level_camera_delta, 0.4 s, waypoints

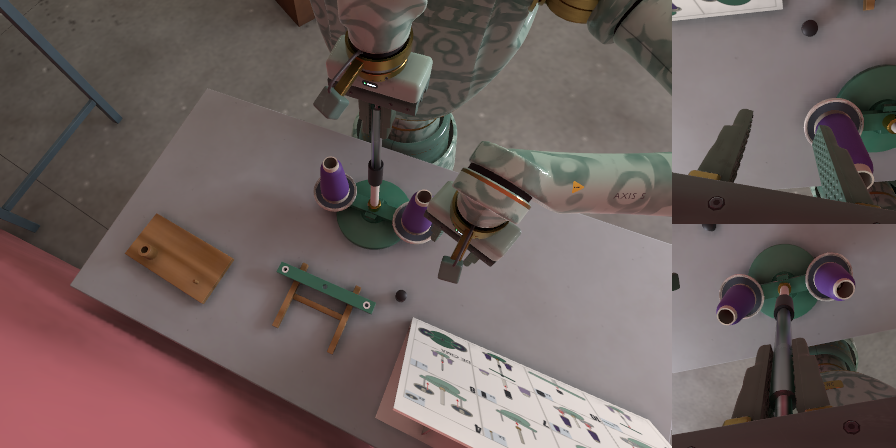R 24 432 317, 1 100 0, -91 1 42, 15. L 140 561 179, -1 100 0, -73 0 68, 51. Base. Camera 748, -7 93 37, 100 8 0

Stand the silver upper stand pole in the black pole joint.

R500506500500500500486 L500500500 B500500500
